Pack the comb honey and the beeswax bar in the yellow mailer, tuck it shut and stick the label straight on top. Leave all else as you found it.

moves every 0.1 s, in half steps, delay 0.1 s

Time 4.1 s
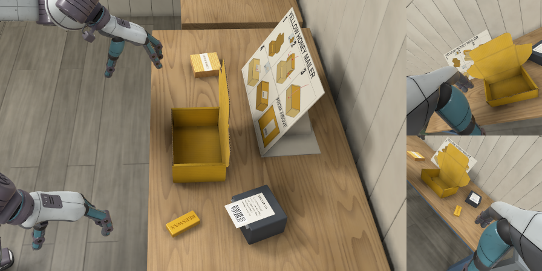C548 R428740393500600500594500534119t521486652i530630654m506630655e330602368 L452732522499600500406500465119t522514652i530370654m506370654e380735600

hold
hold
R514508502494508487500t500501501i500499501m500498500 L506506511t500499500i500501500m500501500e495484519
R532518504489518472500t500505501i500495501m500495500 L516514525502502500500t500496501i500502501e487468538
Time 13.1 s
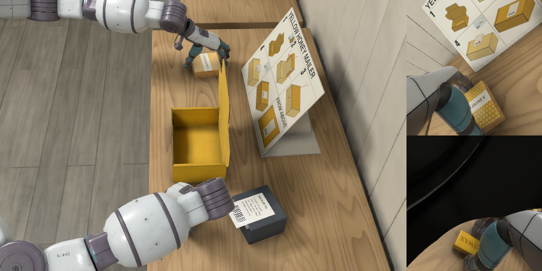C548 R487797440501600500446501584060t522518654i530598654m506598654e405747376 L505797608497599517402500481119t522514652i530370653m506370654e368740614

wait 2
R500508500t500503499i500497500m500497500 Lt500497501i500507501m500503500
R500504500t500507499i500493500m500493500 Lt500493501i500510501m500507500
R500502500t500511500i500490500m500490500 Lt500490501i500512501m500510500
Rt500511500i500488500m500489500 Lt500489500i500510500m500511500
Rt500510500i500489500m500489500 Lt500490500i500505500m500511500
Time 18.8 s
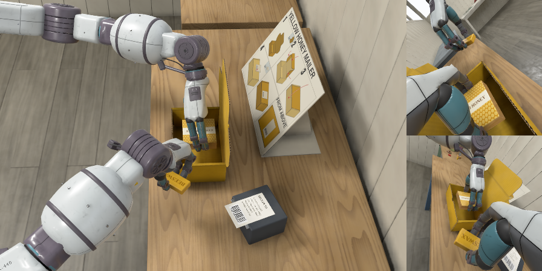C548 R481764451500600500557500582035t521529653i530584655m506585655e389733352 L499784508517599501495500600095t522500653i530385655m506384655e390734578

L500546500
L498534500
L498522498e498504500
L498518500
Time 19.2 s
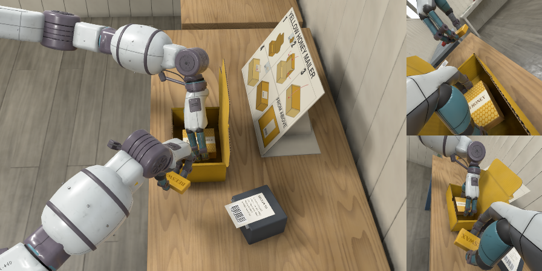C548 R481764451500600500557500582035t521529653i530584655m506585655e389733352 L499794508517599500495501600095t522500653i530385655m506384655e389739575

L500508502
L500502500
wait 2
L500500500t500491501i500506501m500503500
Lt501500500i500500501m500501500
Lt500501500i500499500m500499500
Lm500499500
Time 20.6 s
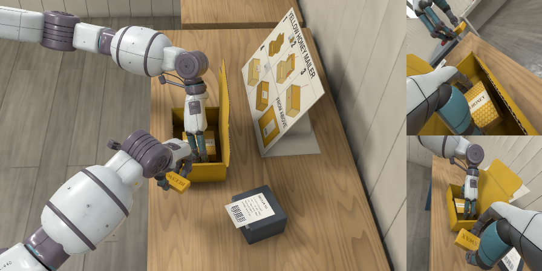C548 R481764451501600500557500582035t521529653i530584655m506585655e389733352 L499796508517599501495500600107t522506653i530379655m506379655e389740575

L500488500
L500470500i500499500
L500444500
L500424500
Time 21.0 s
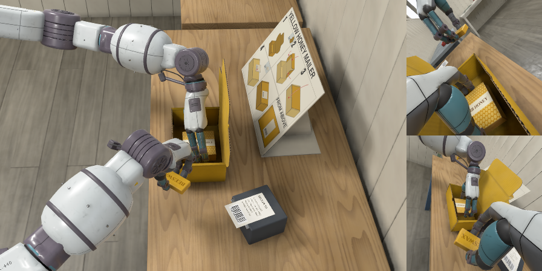C548 R481764451500600500557500582035t521529653i530584655m506585655e389733352 L499792508517599501495500600109t522507653i530377655m506377655e389739576

L496410501500496500500
L489408502498486500500e499466538
L483406503496476501500e489470553
L477410504494468501500e484478558
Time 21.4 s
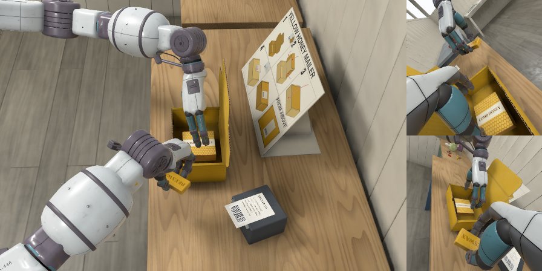C548 R481764451500600500557500582035t521529653i530584655m506585655e388733352 L498773508518598501488501599109t522507653i530377655m506377655e390732581

L477412506492464501500e482482558
L479412506492464499500e483478552
R502500513 L481414507492464499500e484474546
R506502534500496500500 L483414507492462501500e487470540
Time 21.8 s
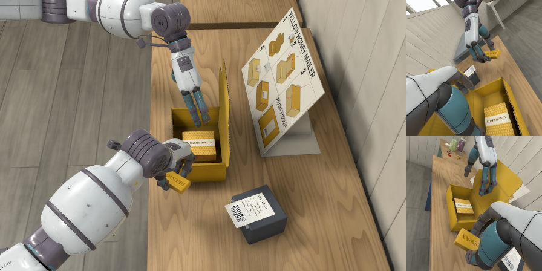C548 R481764451501600500557500582035t521529653i530584655m506585655e389733352 L493754509518598501462506592109t522507653i530377655m506377655e386727593

R514506561500492502500 L486420508492462501500e490470533
R521508587500490502500 L492424509492462501500e493468525
R526508604500490500500 L497428508492464501500
R525508610498488500500t502515497i499489497m500493498 L501434506494464501500
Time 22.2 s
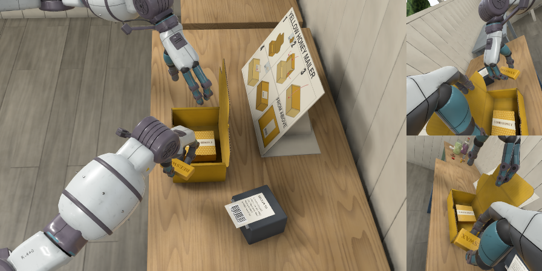C548 R484765466499600501552500585035t521529653i530584655m506585655e396740361 L490737511517599501438510577109t522507653i530377655m506377655e384720600

R525508610498488500500 L507440505494462499500
R526506608500488498500 L513446504494462499500
R526506608500488498500 L520456503494462499500
R526506606500488498500 L526462503494462499500
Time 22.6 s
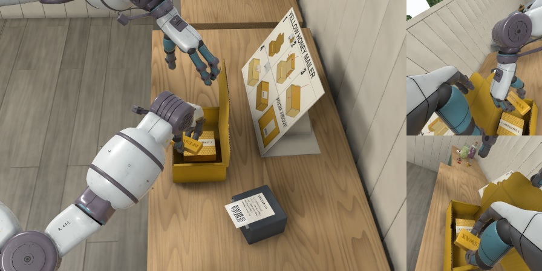C548 R490767489499600500544501590035t522529653i529584655m505584654e409747382 L492724512517599501419514556109t522507653i530377655m506377655e385714601

R522506593500490498500 L534472504494462499500
R516506570500494498500e526500557 L540476503494464499500e518476477
R509502542500496498500 L546484502494464499500e520476469
R503498517 L551486501494462497500
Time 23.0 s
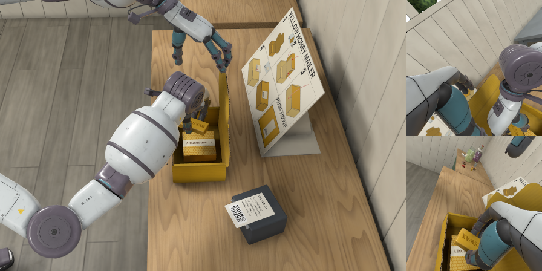C548 R494768507500600499538501592035t522529653i529584655m505584654e418749399 L500718513516599500406515531109t522507653i530377655m506377655e389709596

L553492499494462497500
R500500498 L555496502494464499500
Rt500516497m501495498 L550500503496468499500
L538500503498476498500
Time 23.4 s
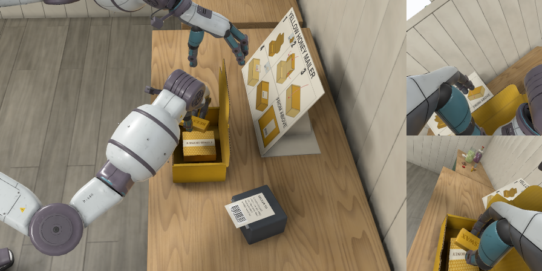C548 R494768508500600500538500592035t522529653i529584655m505584654e419748401 L511716513516599500401516504109t522507653i530377655m506377655e393705587

L522500502500486498500
hold
hold
L500502500
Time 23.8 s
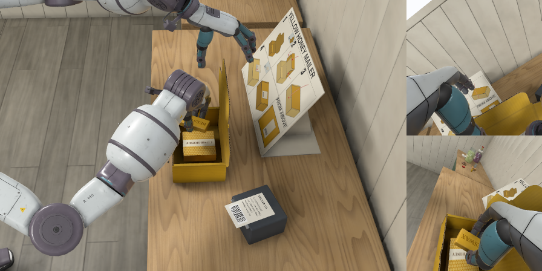C548 R494768508500600500538500592035t521529653i529584655m506584654e419749401 L515716514517599501402517495109t522507653i530377655m506377655e396704582

hold
R500510500 Lt500496500i500502500m500503500
R502526500502502500500 Lt500493500i500506500m500507500
R502548500 Lt500490500i500509500m500510500
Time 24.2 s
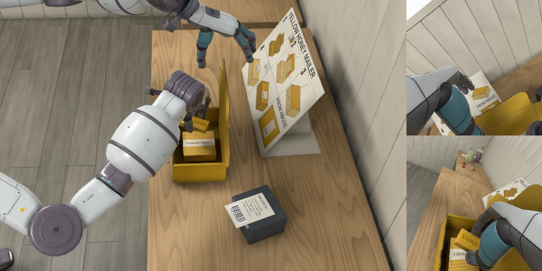C548 R494770508500600500538500592035t521529653i529584655m506584654e418749401 L516716514517598501402517495105t522504653i530378655m506379655e396704582

R500566500 Lt500490500i500510500m500511500
R500568500 Lt499489500i500510500m500511500
R500556500 Lt499489500i500510500m500511500
R500538500 Lt500489500i500510500m500511500
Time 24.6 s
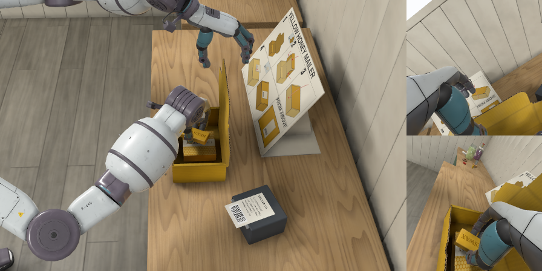C548 R495783508500600500539500592035t521529653i529584655m506584654e415754401 L516717514517598501402517495079t521492653i530391655m506392655e395704582

R498528500 Lt500490500i500510500m500511500
R500518500 Lt500491500i500510500m500511500
R500508500 Lt500491500i500511500m500511500
Lt500491500i500511500m500506500
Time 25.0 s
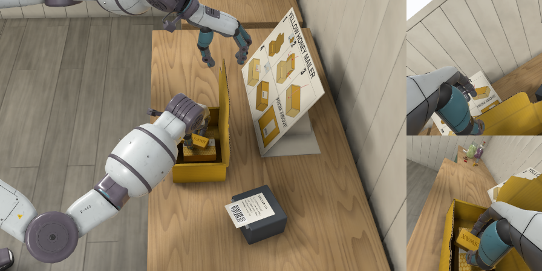C548 R495788508500600501539499592035t521529653i529584655m506584654e414757401 L516716514517598501402517495054t521479653i530404655m506406655e395704582

Lt500491500i500506500m500505500
Lt500497500i500506500m500504500
Lt500497500
Lt500498499i500504499
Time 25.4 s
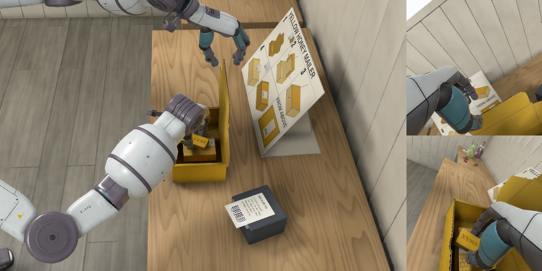C548 R495788508500600501539499592035t521529653i529584655m506584654e414757401 L516716514517598501402517495037t521471653i530413655m506413655e395704582

Rt500508499i500495499m500497499 Lt500499500i500503500m500502500
Rt500499500i500499500m500499500 Lt500497500i500505500m500505500
Ri500501500m500501500 Lt500496500
Ri500501500 Lt500495500
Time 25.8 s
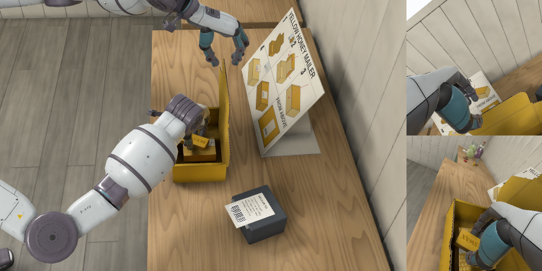C548 R495788508500600501539499592037t521527654i529584655m506584655e414757401 L516716514517598501402517495031t521469653i530418655m506417655e395704582

Rt500500499i500501500m500502500 Li500503499
Ri500501500 Lt501493498i500505498m500503499
Rt500496500i500506500m500505500 Lt500499500i500499500m500501500
Rt500495500i500507500m500505500
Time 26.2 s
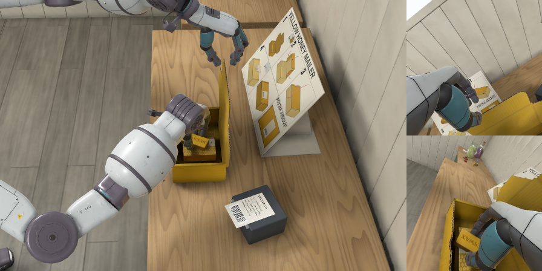C548 R495788508500600501539499592040t521526653i529586655m506586655e414757401 L516716514517598501402517495020t522463652i530423654m506421654e395704582

Rt500497501i500505500 Lm500499500
Rt501500500m500502500 Lm500499500
R500490500
R500470500
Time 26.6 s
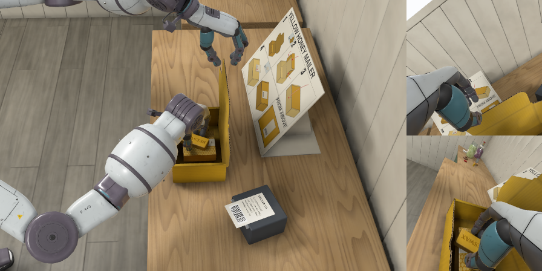C548 R495788508500600501539499592049t521523653i529592655m506591655e414757401 L516716514517598501402517495024t522464653i530420655m506420654e395704582

R499446496500502500500t500501500
R498428487504506503500
R494434475511512508500
R489456457518518511500e480494450
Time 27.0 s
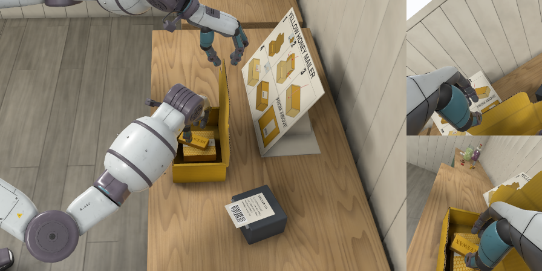C548 R494776507499600503542498591048t522524653i529592655m506592655e415753400 L516716514517598501402517495024t522464653i530420655m506420654e396704582

R487474445522524514500
R488480439524526514500
R486482441526526515500
R486480441526528515500
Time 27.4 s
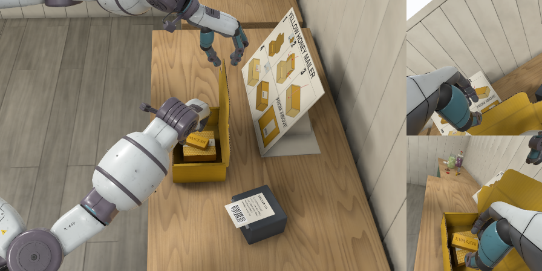C548 R491769496492598519557489581047t522524653i529592655m506592655e409753387 L516716514517598501402517495024t522464653i530420655m506420654e396704582

R486480439524528514500
R489480437524526514500
R491482435524526514500
R495482434526526515500
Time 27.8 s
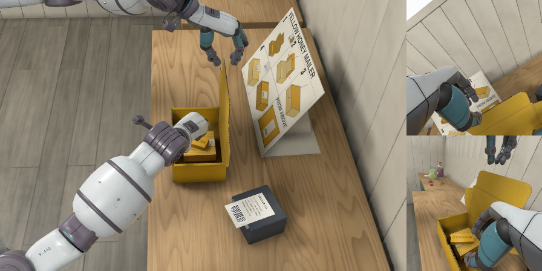C548 R488765484488591539574482565047t522524653i529592655m506592655e398755373 L516716514517598501402517495024t522464653i530420655m506420654e395704582

R499484435526526515500
R503486436524526514500
R510488435524526514500
R515490436524526514500
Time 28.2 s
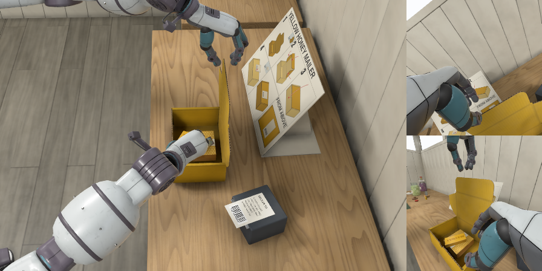C548 R488760471488581557586480546047t522524653i529592655m506592655e387754362 L516716514517598501402517495024t522464653i530420655m506420654e395704582

R521494439524526514500
R529496442524526514500
R536498447524526514500e476504486
R541498452524526514500
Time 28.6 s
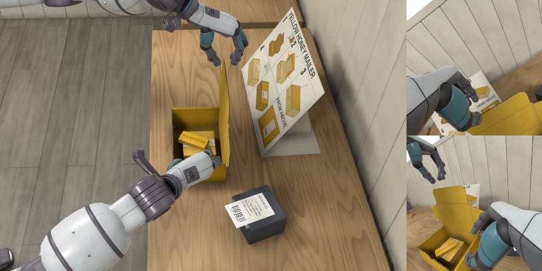C548 R494758459493568573595484525047t522524653i529592655m506592655e378754355 L516716514517598501402517495024t522464653i530420655m506420654e395704582

R548498460524526514500 L500510502
R557500467524526514500 L497524506
R563502477522526512500 L497540506e491518515
R567502488522526512500 L501546504
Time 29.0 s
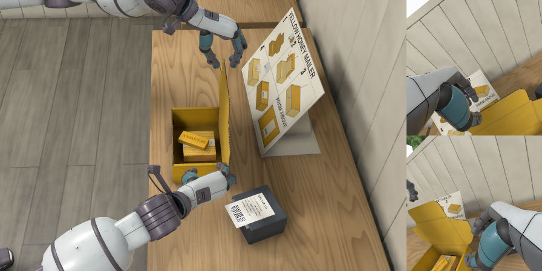C548 R505757451501554584600492504047t522524653i529592655m506592655e377757356 L515720514517598501402517495024t522464653i530420655m506420654e395705582

R562500495518524511500 L502544502
R547502498515518509500 L500544500
R529498499509512504500 L500530500
R510500500 L500512500
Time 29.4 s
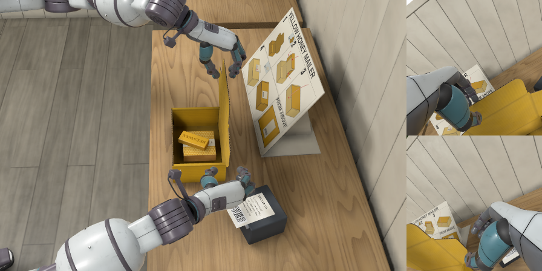C548 R517757450510542590599500489047t522524653i529592655m506592655e381760362 L515729515517599501402517495024t522464653i530420655m506420654e394710584

R502498500
hold
hold
Lt500496500i500504500m500503500
Lt500495500i500505500m500505500
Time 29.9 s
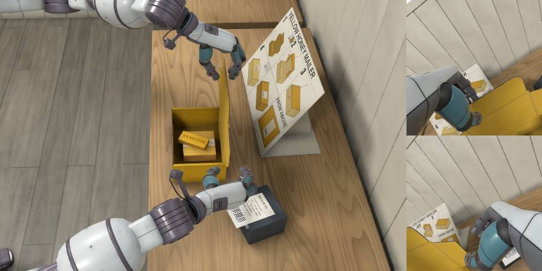C548 R518756450511542590599500488047t522524653i529592655m506592655e381761363 L515730515517598501402517495024t522464653i530420655m506420654e394711584

Lt500495500i500506500
Lt500496500i500506500m500505500
Lt500496500i500506500m500505500
Lt500496500i500506500m500505500
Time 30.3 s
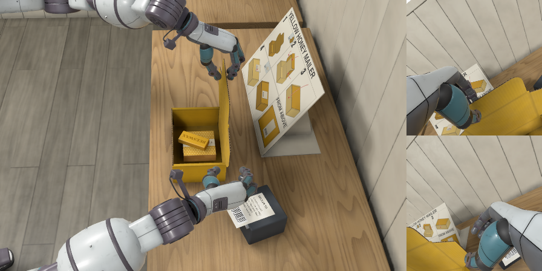C548 R518757450511542590599500488047t522524653i529592655m506592655e381761363 L515730515517598501402517495013t522459653i530426655m506425654e394711584

Lt500496500i500506500m500505500
Lt499496500i500506500m500505500
Lt499496500m500505500
Lt499500500m500502500
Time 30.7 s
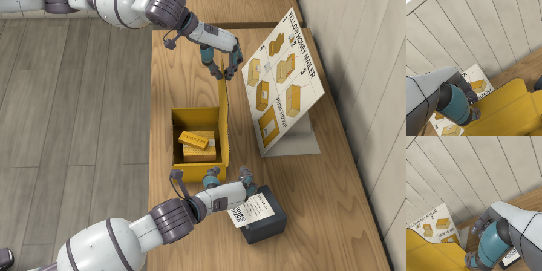C548 R518757450511542590599500488047t522524653i529592655m506592655e381761363 L515730515517598501402517495002t522455653i530433655m506431655e394711584

Lt501495498i500505498m500501499
Lt501489496i500508496m500502498
Lt502485495i500510496m500503498
hold
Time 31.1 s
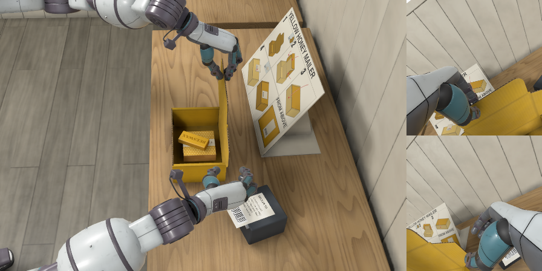C548 R518757450511542590599500488047t522524653i529592655m506592655e381761363 L515730515517598501402517495000t522453653i530435655m506433654e394711584

L496500499499500496500
L490500498500500488500i499510496
L482502499502500478500
L476506500501500470500
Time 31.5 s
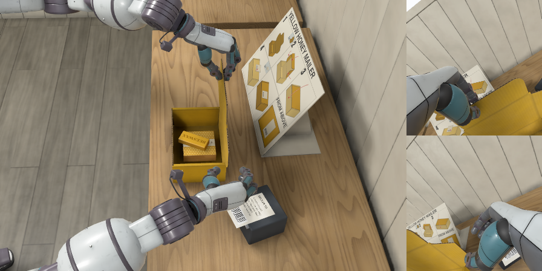C548 R518757450511542590599500488047t522524653i529592655m506592655e381761363 L514730515523597501403523495000t522453653i530435655m506433654e393713586

L471508501500500464500e466544553
L471512501503500462500
L474516499503500462500
L476520498503500462500
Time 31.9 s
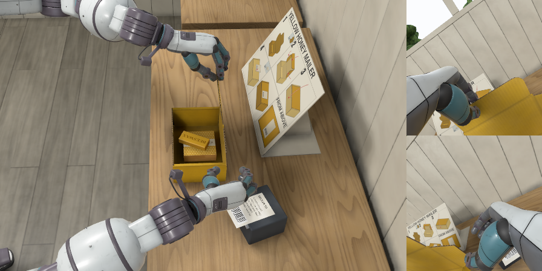C548 R518756450511542590599500488047t522524653i529592655m506592655e381761363 L509731515548588503412548495000t522452653i530434655m506433654e387722596

L478524498503500462500
L480530500503500462500e462570518
L482534501503500462500e461572513
L486540500501500462500t501490496i499513495m501506497e460576505
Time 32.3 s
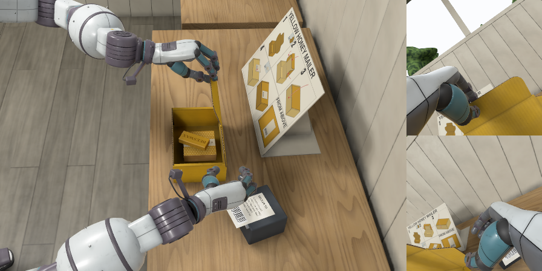C548 R517756450511542590599500488047t522524653i529592655m506592655e381761363 L505732514571571504430571496000t522451652i530432655m506432655e379735601

L490546500503500462500t501489497i499513496m500505498e460580497
L492552501503500462500e461580491
L496556501503498462500e462578485
L498556502503498462500e465574480
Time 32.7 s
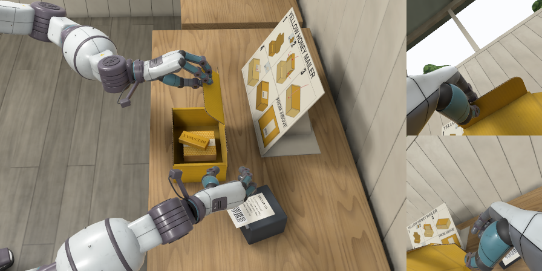C548 R517756450511542590599500488047t522524653i529592655m506592655e381761363 L501738514588548504452588497000t522450652i530432656m505431655e371750601

L500550502502500466500e471560479
L502542502503500474500e481542480
L504528501501500484500
L506518501
